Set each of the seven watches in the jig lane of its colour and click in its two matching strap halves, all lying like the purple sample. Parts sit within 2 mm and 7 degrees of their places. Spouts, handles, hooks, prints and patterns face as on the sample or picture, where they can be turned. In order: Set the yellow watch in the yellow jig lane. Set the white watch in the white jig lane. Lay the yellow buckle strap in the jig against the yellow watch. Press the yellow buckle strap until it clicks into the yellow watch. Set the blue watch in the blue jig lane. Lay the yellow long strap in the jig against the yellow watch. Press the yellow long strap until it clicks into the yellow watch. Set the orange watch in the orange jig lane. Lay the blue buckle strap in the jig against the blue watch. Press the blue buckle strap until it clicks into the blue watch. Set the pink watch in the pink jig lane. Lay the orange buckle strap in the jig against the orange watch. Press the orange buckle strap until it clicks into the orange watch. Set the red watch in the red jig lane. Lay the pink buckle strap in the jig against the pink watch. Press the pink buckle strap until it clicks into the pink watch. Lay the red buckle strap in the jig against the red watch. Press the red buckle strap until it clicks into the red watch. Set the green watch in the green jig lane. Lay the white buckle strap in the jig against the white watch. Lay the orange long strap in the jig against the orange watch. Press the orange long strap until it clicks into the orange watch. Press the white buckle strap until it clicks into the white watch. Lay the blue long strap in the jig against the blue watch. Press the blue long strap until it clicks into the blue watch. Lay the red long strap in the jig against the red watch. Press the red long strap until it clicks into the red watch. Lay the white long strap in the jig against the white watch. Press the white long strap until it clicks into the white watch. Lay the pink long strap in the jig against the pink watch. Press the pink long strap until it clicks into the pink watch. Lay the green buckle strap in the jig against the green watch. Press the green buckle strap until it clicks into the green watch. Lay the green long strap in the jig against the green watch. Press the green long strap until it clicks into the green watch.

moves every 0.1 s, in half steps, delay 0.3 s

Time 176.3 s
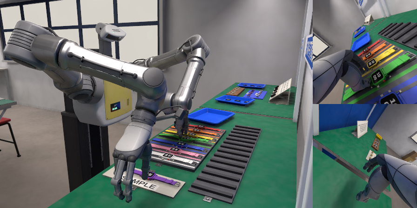C514 R488584382500600500452500412078t511504634i526598636m507598636r489543571e421502413 L530605521508599514454516413024t516467632i526427635m507427636r489456571e548508548

L505498511t498510504
L500490508t498509503
L502480508t498512502i499496500m500496500
L508468512502500499500t498514500i499492500m500493500
L526450524498500501500t499509499i500490500m500490500
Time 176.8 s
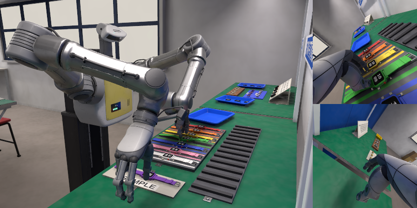C514 R490585382500600500452500412078t511504634i526598636m507598636r489543571e422502413 L531604523508599514454516413029t515472635i526427635m507427636r489456571e549508549

L547436538496500501500t499505498i500489500m500489500
L570430554495500504500t499504499i500489500m500489500
L589432565495500504500t499507499i500489500m500489500e524452616
L595450572495500504500t499509500i500489500m500489500e523464618
L597472573492502502500i500493500
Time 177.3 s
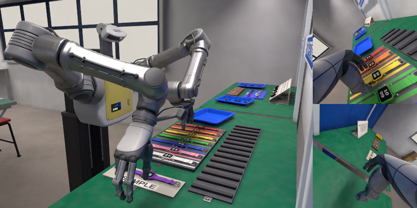C514 R489584382500600500452500412078t511504634i526598636m507598636r489543571e421502413 L539593528507599513454515413055t513486635i526415636m507414636r489456571e551501558

L600488575492502502500
L600498575494500502500
L599500573494500502500
L599500573492500502500e507510592
L592500569492502502500
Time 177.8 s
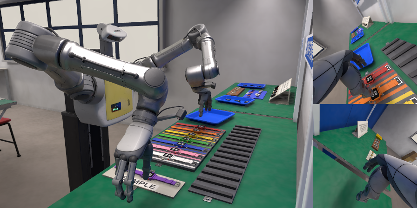C514 R489584382500600500452500412078t511504634i526598636m507598636r489543571e421502413 L563584546503600506452507412077t511496634i526402636m507402636r489456571e557493589

L581500561494502502500
L562500546
L540500530498500499500
L521500515
L506500507
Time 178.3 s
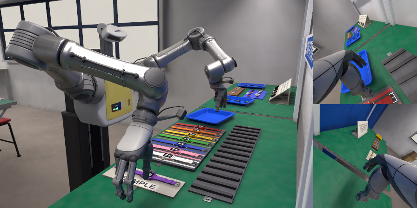C514 R489584383500600500452500412078t511504634i526598636m507598636r489543571e421502413 L587584562500600501452500413077t511496634i526402636m507402636r489456571e559496613

hold
hold
hold
L491498497t500499500i500502500m500503500
L478498488502500499500t501495500i500506500m500507500
L458500473504500499500t501492500i500509500m500510500
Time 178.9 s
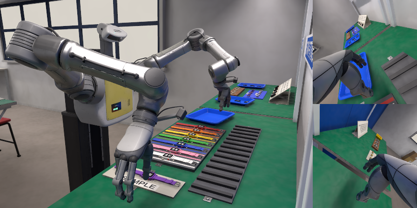C514 R489584382500600500452500412078t511504634i526598636m507598636r489543571e421502413 L591584565500600500452500412077t511496634i526402636m507402636r489456571e559497617

L437500458504500499500t502491500i500511500m500511500e502490443
L419498445505500496500t502491500i500511500m500511500
L404498437507500496500t502491500i500511500m500511500
L396498433508500498500t502491500i500511500m500511500
L396500431508500498500t502490500i500506500m500506500e488494391
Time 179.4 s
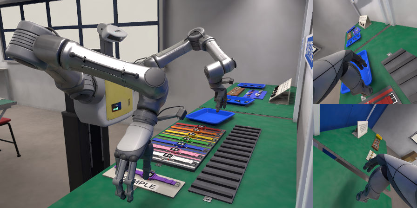C514 R489584383500600500452500412078t511504634i526598636m507598636r489543571e421502413 L583584560501600502452502412061t512489634i526412636m507412636r489456571e559496611

L396500431506500498500t501495500i500502500m500501500e481494387
L396504431508500498500t500497499i500504499m500504499r500500499
L396520431508500498500t500500499i500502500m500502500r500501500
L398540432506500498500t500497500m500502500
L409558442504500499500t500497500i500501500m500501500
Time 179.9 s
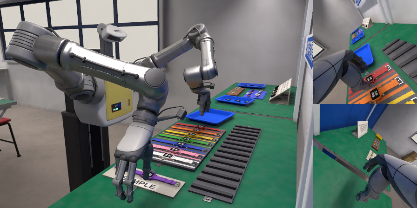C514 R489584382500600500452500412078t511504634i526598636m507598636r489543571e421502413 L558584542505600508452510413034t514475634i526425636m507425636r489456571e556492586

L425566453504500499500t500501501i500501500m500500499
L448560467502500499500t500499501i500500499e479548423
L467546481500500500500t500499500i500499500m500499500r500499500e484534448
L485522492
L494506500
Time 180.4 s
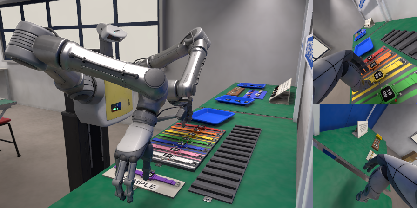C514 R489584382500600500452500412078t511504634i526598636m507598636r489543571e421502413 L534595526508599515452517414029t515473634i526428635m507428635r489457571e549501555

L499500502
hold
hold
L499506502
L499512502
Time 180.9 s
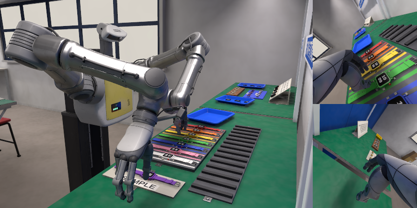C514 R489584382500600500452500412078t511504634i526598636m507598636r489543571e421502413 L530601523509598515452517414029t515472634i526426635m507427635r489456571e547505549

L501516502
L501512502
L501508502
hold
L501500502
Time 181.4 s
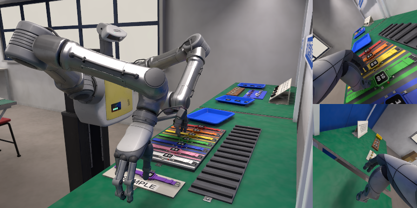C514 R489584382500600500452500412078t511504634i526598636m507598636r489543571e421502413 L530604523508599515452517414029t515472634i526427635m507427635r489456571e548507548

L502500501
L504500501
L504500501
L504500499
L504500499
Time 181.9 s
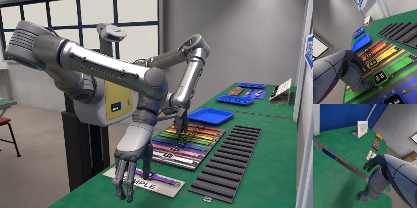C514 R489584382500600500452500412078t511504634i526598636m507598636r489543571e421502413 L530605523508599515452517414029t515471634i526427635m507427635r489456571e548508548

Lt500501501
hold
L501508502
L502520501t500502500
L503528503
L505536503t499504501
